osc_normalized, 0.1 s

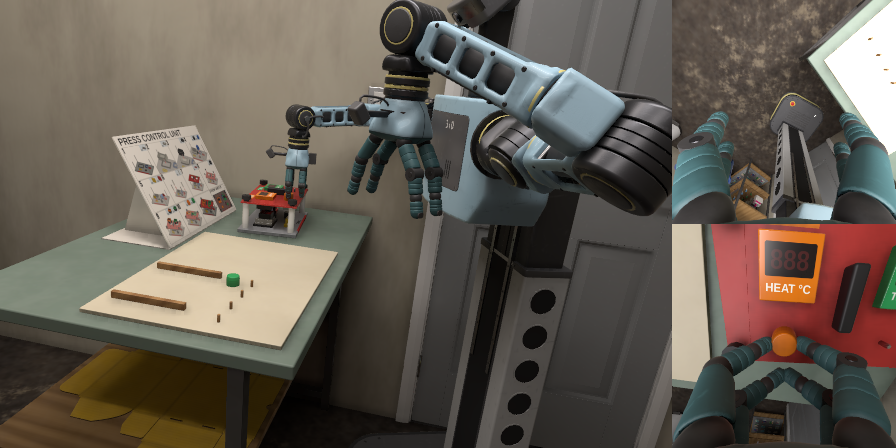R 379 -427 916, 0 -1 -100, -15 -99 1, 20, tips 19 -17 130, 19 18 131, -19 5 126, -19 -5 126. L 300 301 1091, 0 0 -100, 48 -88 0, 112, tips 19 66 131, 19 -66 131, -19 -66 131, -19 66 131. Base. Camera 491 947 1237, -17 -95 -28, -99 15 9

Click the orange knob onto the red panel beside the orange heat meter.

[-0.001, 0.001, -0.015, 0.000, 0.000, 0.000, 0.92, 0.000, 0.000, 0.000, 0.000, 0.000, 0.000, 0.000, 0.000, 0.000, 0.000, 0.000, 0.000, -0.002, 0.001, 0.000, 0.000, 0.000, 0.000, -1.00, 0.000, 0.000, 0.000, 0.000, 0.000, 0.000, 0.000, 0.000, 0.000, 0.000, 0.000, 0.000, 0.000, 0.000, 0.000]
